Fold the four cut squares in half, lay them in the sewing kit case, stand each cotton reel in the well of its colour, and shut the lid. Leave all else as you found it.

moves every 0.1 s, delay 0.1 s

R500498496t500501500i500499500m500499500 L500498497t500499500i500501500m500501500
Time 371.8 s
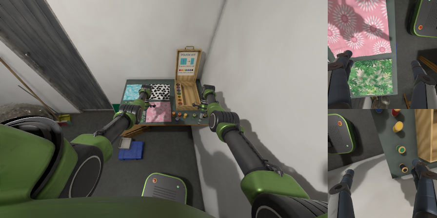C555 R573700374500600500522500598126t500425646i512574647m488574647e566613310 L462714390500600500478500402126t500575645i512426647m488426647e456623328

R500499497501501499500t500509500i500491500m500491500 L500498498501499500500t500491500i500509500m500509500
R499500498502502499500t500512500i500488500m500488500 L499498499502498500500t500488500i500512500m500512500
R499504500504505497500t500511500i500489500m500489500 L498499501503495501500t500489500i500511500m500511500
R498508502506508495500t500510499i500490499m500490499 L498500503505492502500t500489500i500511500m500511500
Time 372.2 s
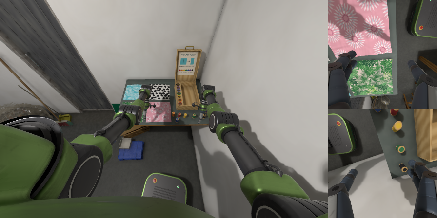C555 R573700374501600501523499597111t500435646i512563647m488563647e566614310 L461714390500600501480501402112t500565646i512436647m488436647e456624327

R497511505508511492500t500511500i500489500m500489500 L498500506507488502500t500489500i500511500m500511500
R496513506510514491500t500511500i500489500m500489500 L498500508509485502500t500489500i500511500m500511500
R495514505511516491500t500512500i500488500m500488500 L498500508510484502500t500489500i500511500m500511500
R495514502512517491500t500511500i500489500m500489500 L499500507510483502500t500489500i500511500m500511500
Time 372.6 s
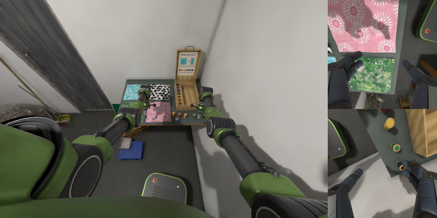C555 R572704377510599509535488593086t500448646i512551647m488551647e564620306 L461714393497600509493508401086t500552646i512449647m488449647e455626325

R494513500512518492500t500511500i500489500m500489500 L500499505509482502500t500489500i500511500m500511500
R493512498511519493500t500501500i500499500m500499500 L500498503509481502500t500494500i500505500m500505500
R490511496511519494500t500510499i500492499m500492499 L502498502509481501500t500491499i500507499m500507499
R488510495511519495500t500504500i500496500m500496500 L503498502508482501500t500497500i500504500m500504500
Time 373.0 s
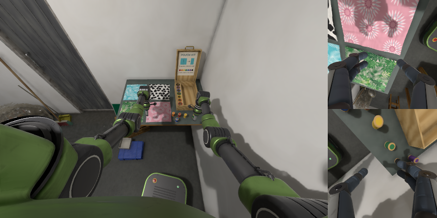C555 R570709378522596518551473581067t500457646i512541647m488541647e561630298 L461714396492598518513519403065t500541646i512459647m488459647e454631320

R486509493511520496500t500505500i500495500m500495500 L504498501507482500500t500491498i500507499m500507499
R483508492510520497500t500510498i500492499m500492499 L505497500507481500500t500480496i500516498m500516498
R481507490510520499500t500501500i500499500m500499500 L507497498506481499500t500501500i500501500m500501500
R478507487510520500500t500498500 L509497496506481499500
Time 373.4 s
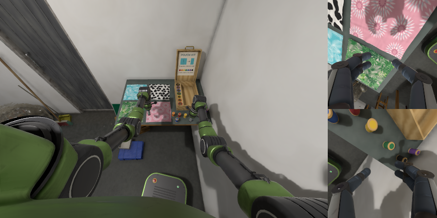C555 R566712376532592523566461564050t500467645i512534646m488534646e557637290 L462714397487596524533527410039t500527643i512471646m488471646e454636316

R475506482510520501500 L513497493506481498500t500511502i500493501m500493501
R472506477509521502500 L517497490505481498500
R468505473508521503500 L520496487504482497500
R465504469507521504500 L523496485503482496500
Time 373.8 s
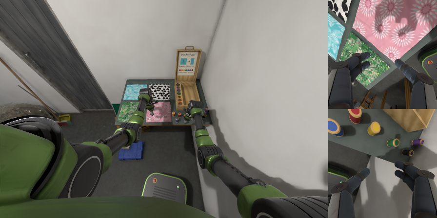C555 R558714371537590525579456542055t500463645i512536647m488536647e554645280 L466713395483595526553531421055t500537645i512465646m488465646e455640310

R462503465506521505500 L526496482502482495500
R459503461505520507500 L530497479502482495500
R457502458504519508500 L532497475501483495500
R457501455504518509500 L534497472500484495500
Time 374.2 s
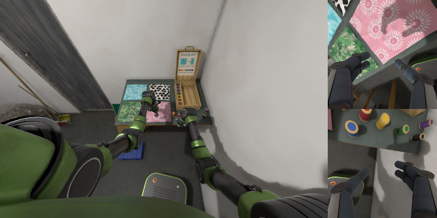C555 R545715360537590522589459519056t500463645i512536647m488536647e551651267 L475712389482595525569530435056t500537646i512465646m488465646e456645303

R458500453503517509500 L535496470499485494500
R459499451502516510500 L536496468499486494500
R460497451501514511500 L535496466498488493500
R461495450500513511500 L535496465497489493500
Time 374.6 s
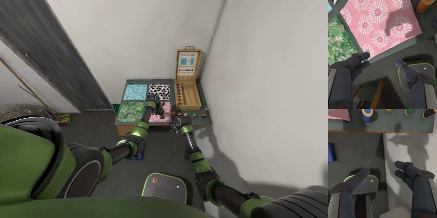C555 R532715347532593519594467501056t500463645i512536647m488536647e550656252 L485711381484596522580526446056t500537646i512465646m488465646e458649295

R463494449498512511500 L534496464496490493500
R465494448497511511500 L534495462495490494500
R467492447496511511500 L533495461494491494500
R468491446496510511500 L533494460494491494500
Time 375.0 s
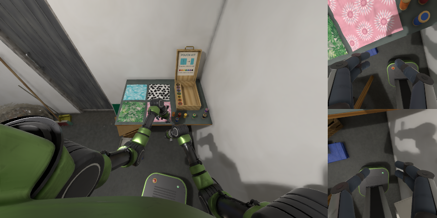C555 R518714328522597513597480486056t500463645i512536647m488536647e553658239 L498710368489598515589516457056t500537646i512465646m488465646e458652287

R470489445495510511500 L531494458494492494500
R471487445495509512500 L531493456493492494500
R474486447494508511500 L528492458493493494500
R478486451494507511500 L525493460493494494500
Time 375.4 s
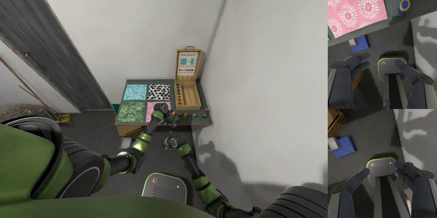C555 R507710310510599506597492476056t500463645i512536647m488536647e557658227 L509708354495600507593508465056t500537646i512465646m488465646e458655279

R483488461495506508500 L519494468494495495500
R488491472496504506500 L514496476
R493494483497502504500 L508497486
R497497491
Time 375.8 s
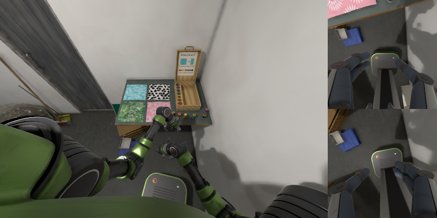C555 R501706298502600501595499470056t500463645i512536647m488536647e563657220 L515706344499600501595501470056t500537646i512465646m488465646e457656274

L501499497499500499500
hold
hold
hold
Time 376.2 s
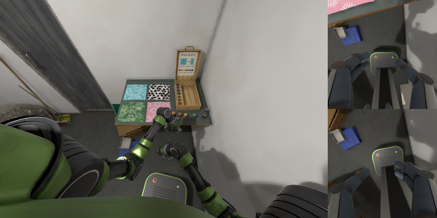C555 R501706297500600499595500470056t500463645i512536647m488536647e563657219 L516706343500600500595500470056t500537646i512465646m488465646e457656273

hold
hold
R499499499 L500499499
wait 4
L499499499 B505500502
B512500505
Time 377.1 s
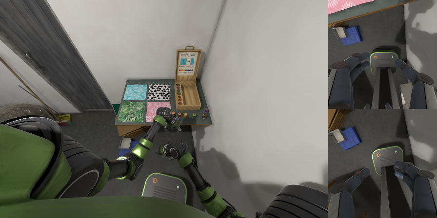C555 R501706297500600500595500470056t500463645i512536647m488536647e563657219 L516706343500600500595500470056t500537646i512465646m488465646e457656273

R500500500 B520500509
R500501502500500500500 B528501513
B536501516
B542501518
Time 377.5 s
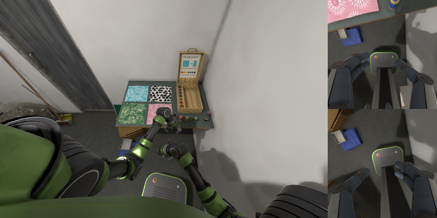C554 R501706297500600500595500470056t500463645i512536647m488536647e563657218 L515706344500600500595500470056t500537646i512465646m488465646e457656273

B547501521
B551502523
B555502525
B558502526
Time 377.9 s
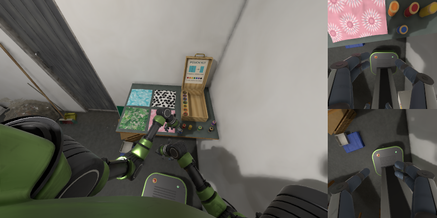C555 R501706297500600500595500470056t500463645i512536647m488536647e563657219 L515706343500600500595500470056t500537646i512465646m488465646e457656274

B561502527
B561502527
B560502527
B559501527
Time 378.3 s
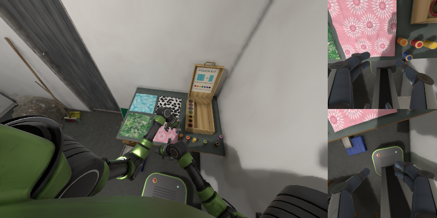C555 R501706297500600500595500470056t500463645i512536647m488536647e563657219 L515706343500600500595500470056t500537646i512465646m488465646e457656273

B557501525
B552501523
L500499498 B547502521
B542501520
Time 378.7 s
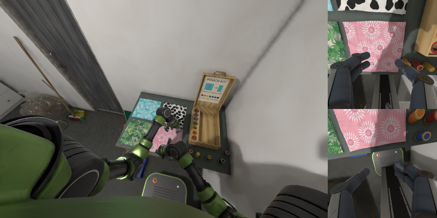C555 R501706296500600500595500470056t500463645i512536647m488536647e563657218 L515706343500600500595500470056t500537646i512465646m488465646e456656272

B537501517
B530501513
B522501509
B513500506
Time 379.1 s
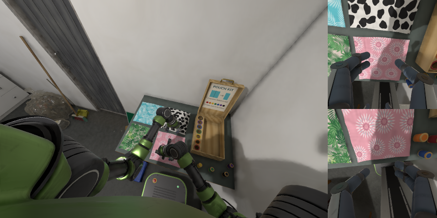C555 R501706296500600500595500470056t500463645i512536647m488536647e563657216 L515706342500600500595500470056t500537646i512465646m488465646e456656271

B506500503
hold
hold
hold
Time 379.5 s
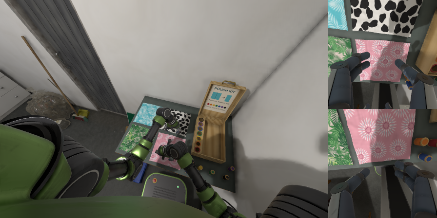C555 R501706296500600500595500470056t500463645i512536647m488536647e564657218 L515706342500600500595500470056t500537646i512465646m488465646e457656273

hold
hold
hold
hold
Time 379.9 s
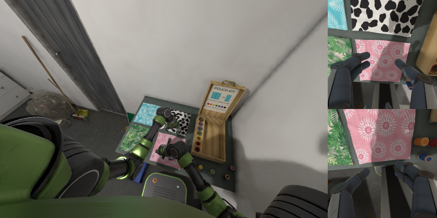C555 R501706297500600500595500470056t500463645i512536647m488536647e563657219 L516706343500600500595500470056t500537646i512465646m488465646e457656273

hold
R500504498 L500504498
R501510498 L500510498
R501522497 L500521497
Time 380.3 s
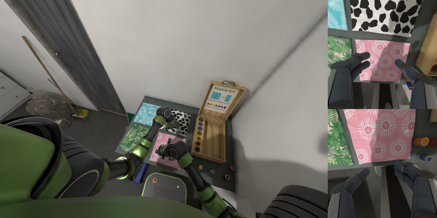C555 R501706297500600500595500470056t500463645i512536647m488536647e564657219 L516707343500600500595500470056t500537646i512465646m488465646e457656273

R502531496 L500530495
R502538495 L499538494
R502542495 L499542494
R501543495 L499543496
